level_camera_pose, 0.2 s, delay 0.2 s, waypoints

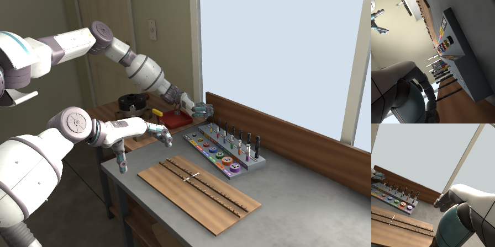R -145 508 857, 27 92 29, 83 -37 42, 119, tips 21 -14 152, 30 130 154, 6 130 154. L 100 669 1498, 99 9 -9, 9 3 100, 0, tips 25 -48 133, 29 -66 135, 9 -56 79. Base. Camera 790, -2 44 90, 100 5 0
R464627464527592529583463542119t500500500i500500500m500500500 L525667625599509491509503600000t500500500i500500500m500500500 B500500500

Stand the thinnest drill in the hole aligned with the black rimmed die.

R464627464527592529583463541119 L525668624599509491509503600000t500495498i501506496m500501500 B501500501
